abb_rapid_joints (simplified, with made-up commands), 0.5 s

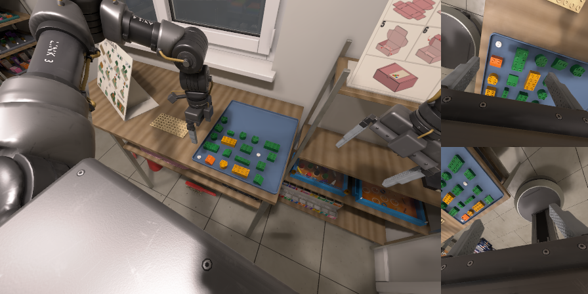R joints 135 22 -130 115 -41 32 -157, 468 -131 286, -5 21 -98, -32 -93 -18, 110. L joints 113 44 -125 115 -66 7 76, 473 332 138, 0 0 -100, 99 16 0, 110. Torso joints 712. Camera 115 38 620, 53 31 -79, 51 -86 0
T_ROB_R: MoveAbsJ [134.7,21.7,-129.6,114.7,-40.6,31.9,-156.7], v10, fine, tool0;
T_ROB_R: g_MoveTo 110.0;
T_ROB_L: MoveAbsJ [112.8,44.5,-125.3,114.8,-66.3,6.8,76.0], v10, fine, tool0;
T_ROB_L: g_MoveTo 110.0;
Set_torso [711.7];

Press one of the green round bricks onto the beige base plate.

T_ROB_R: MoveAbsJ [134.7,21.7,-129.7,114.5,-40.6,31.9,-156.7], v10, fine, tool0;
T_ROB_L: MoveAbsJ [110.1,40.6,-124.9,104.1,-65.5,9.7,70.1], v100, fine, tool0;
T_ROB_L: g_MoveTo 70.0;
